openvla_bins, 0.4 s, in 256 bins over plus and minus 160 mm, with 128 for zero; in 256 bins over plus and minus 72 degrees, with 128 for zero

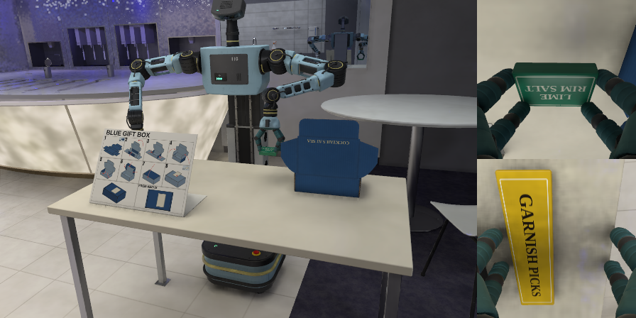R -493 4 1921, 4 95 32, -91 -10 40, 99, tips 19 -57 131, 19 57 131, -19 58 131, -19 -58 131. L 130 -47 1612, -2 99 16, 94 7 -33, 69, tips 19 41 131, 19 -44 131, -19 -35 132, -19 34 131. Base. Camera 612, -4 -95 -32

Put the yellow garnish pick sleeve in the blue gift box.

129 128 128 128 128 128 225 128 128 128 128 128 128 128 128 128 128 128 128 128 128 128 128 128 128 125 128 128 128 129 128 128 129 129 128 129 128 128 128 128 128
